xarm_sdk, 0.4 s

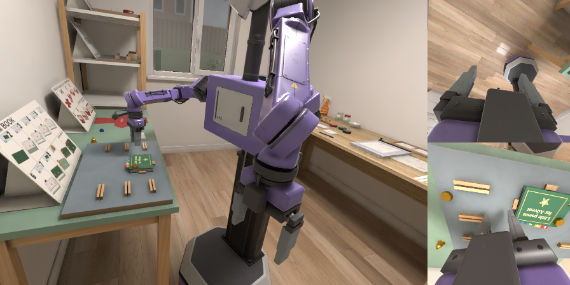R 353 -408 849, 1 1 -100, -2 100 1, 40. L 426 418 996, 0 0 -100, 0 -100 0, 94. Base. Camera 705 587 1294, -60 -70 -38, -78 62 10
right.set_servo_cartesian([353.0, -408.1, 849.5, 179.4, 0.7, -178.8])
right.set_gripper_position(359)
left.set_servo_cartesian([425.6, 417.8, 996.2, 179.9, 0.0, 0.0])
left.set_gripper_position(850)
base.move(0.0, 0.0, 0.0)

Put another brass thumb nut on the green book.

right.set_servo_cartesian([313.2, -503.6, 845.4, 180.0, 0.1, -166.4])
left.set_servo_cartesian([425.8, 418.1, 995.7, 180.0, 0.0, 0.0])
